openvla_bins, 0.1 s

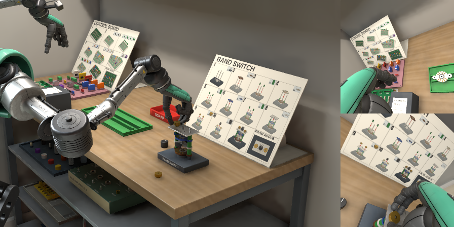R 19 22 1543, -2 94 34, 91 -13 40, 19, tips 16 31 124, 23 66 125, 6 65 125, -10 40 65, -21 39 58. L -425 -248 1823, -1 94 34, -39 31 -87, 96, tips 15 12 123, 21 -106 124, 4 -106 125, -13 -107 122, -28 -104 102. Base. Camera 1525, 1 -94 -34

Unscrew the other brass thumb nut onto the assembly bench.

128 128 128 128 138 130 36 128 128 128 128 126 128 128 127 128 128 128 128 128 128 128 128 128 128 128 128 128 255 128 128 128 128 128 128 128 128 128 128 128 128 128 128 128 128 128 128
